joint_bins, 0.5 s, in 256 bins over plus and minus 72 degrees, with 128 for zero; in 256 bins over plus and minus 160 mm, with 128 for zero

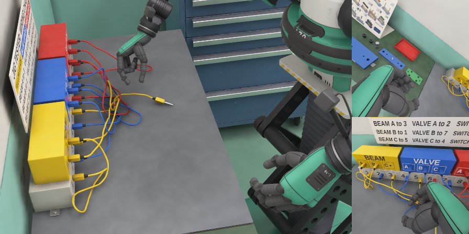R joints 0 109 -29 122 48 -10 104, 433 -326 146, 13 57 -81, 91 -40 -14, 13, tips 15 27 124, 15 67 125, 6 44 74, -10 40 66, -21 39 59. L joints 53 112 -52 127 119 -35 63, 422 304 318, 14 -81 -56, -81 -42 40, 25, tips 15 -26 124, 21 -67 126, 4 -67 125, -12 -68 122, -27 -69 109. Torso joints 272. Base. Camera 805 795 939, -32 -71 -62, -90 43 -3

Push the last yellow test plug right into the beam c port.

93 140 123 92 96 208 115 36 128 128 128 128 128 128 128 128 128 128 128 128 128 128 128 128 128 128 128 128 128 128 68 128 128 128 128 128 128 128 128 128 128 128 128 128 128 128 128 128 128 128
